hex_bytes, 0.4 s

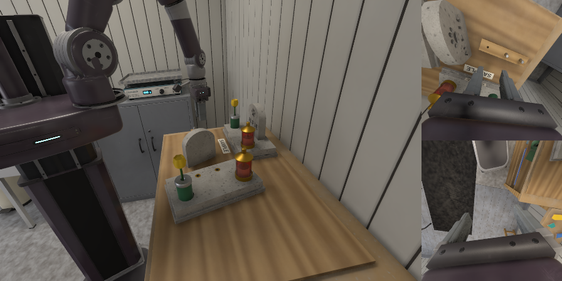R -370 111 122, 0 100 0, 87 0 50, 94. L -63 302 773, 0 100 -1, -34 1 94, 38. Base. Camera 460, -3 48 88, 100 7 0

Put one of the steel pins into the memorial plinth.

800800800800800800000871B84A3480080080098F800800800
